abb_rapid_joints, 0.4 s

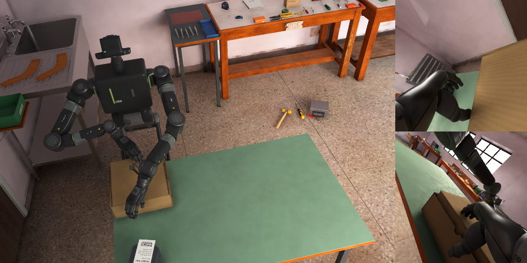R joints 58 37 -90 137 -1 -70 68, 355 9 112, 35 21 -91, 72 56 41, 90, tips 15 -6 124, 21 100 125, 4 99 125, -13 100 121, -28 99 105. L joints 75 9 -77 47 74 -39 -15, 689 -8 93, 22 -3 -98, -65 74 -17, 61, tips 15 -9 125, 21 -85 126, 4 -85 125, -13 -85 121, -28 -87 109. Torso joints 289. Base. Camera 1712 236 1499, -73 7 -68, 17 98 -8
T_ROB_R: MoveAbsJ [57.6,36.8,-90.4,136.9,-1.0,-69.6,68.2], vmax, fine, tool0;
T_ROB_R: g_MoveTo 89.9;
T_ROB_R: Set_thumb [15.2,-5.5,124.1];
T_ROB_R: Set_index [20.8,99.5,125.0];
T_ROB_R: Set_middle [3.7,99.1,125.4];
T_ROB_R: Set_ring [-12.9,99.9,121.3];
T_ROB_R: Set_little [-28.1,99.3,105.0];
T_ROB_L: MoveAbsJ [75.3,8.7,-76.7,47.1,73.7,-38.6,-15.2], vmax, fine, tool0;
T_ROB_L: g_MoveTo 60.8;
T_ROB_L: Set_thumb [15.4,-9.0,124.9];
T_ROB_L: Set_index [21.3,-84.6,125.6];
T_ROB_L: Set_middle [3.6,-85.0,125.4];
T_ROB_L: Set_ring [-12.6,-85.0,121.4];
T_ROB_L: Set_little [-27.6,-87.0,109.2];
Set_torso [288.9];
Set_base [0.0,0.0,0.0];

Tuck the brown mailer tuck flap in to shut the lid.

T_ROB_R: MoveAbsJ [56.4,36.9,-90.9,135.9,-2.7,-68.6,68.3], vmax, fine, tool0;
T_ROB_R: g_MoveTo 89.5;
T_ROB_R: Set_thumb [15.3,-5.4,124.2];
T_ROB_R: Set_index [20.8,99.0,125.1];
T_ROB_R: Set_middle [3.7,99.2,125.4];
T_ROB_R: Set_ring [-12.8,99.5,122.1];
T_ROB_R: Set_little [-28.0,99.5,105.0];
T_ROB_L: MoveAbsJ [75.3,8.6,-76.7,47.0,73.7,-38.6,-15.3], vmax, fine, tool0;
T_ROB_L: g_MoveTo 61.2;
T_ROB_L: Set_thumb [15.6,-8.9,124.9];
T_ROB_L: Set_index [21.3,-84.7,125.6];
T_ROB_L: Set_middle [3.6,-84.5,125.4];
T_ROB_L: Set_ring [-12.5,-85.2,121.4];
T_ROB_L: Set_little [-27.2,-86.2,109.2];
Set_base [0.1,0.1,0.0];
